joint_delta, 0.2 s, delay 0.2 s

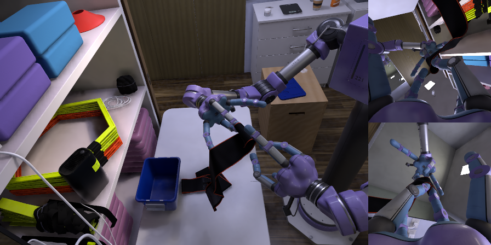R joints 46 15 71 146 -112 -10, 689 -133 535, 1 99 11, 27 -11 96, 0, tips 0 -11 182, 116 0 177, 1 7 182, -115 0 177. L joints 50 -1 73 119 -115 -89, 701 -19 515, 1 -99 -14, 94 6 -33, 21, tips 0 20 179, 146 0 158, 0 -20 179, -146 0 158. Camera 1078 303 1140, -30 -66 -69, -83 54 -15

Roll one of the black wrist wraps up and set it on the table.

R500500500500500499500t500515492i500500500m499483491r500500500 L500500500500500500499t500500500i499500501m500500500r500500500
